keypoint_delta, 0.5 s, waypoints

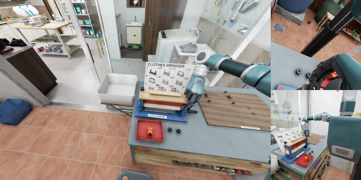R 315 422 332, 0 100 0, -40 0 -91, 18, tips 15 30 124, 24 62 125, 6 64 125, -10 40 64, -21 39 58. Base. Camera 622, 0 72 69, 100 0 0

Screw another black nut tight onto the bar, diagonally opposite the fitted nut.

R501498500507500466492500534t501512497i499493498m499491497r500500495l500500496 B500500500
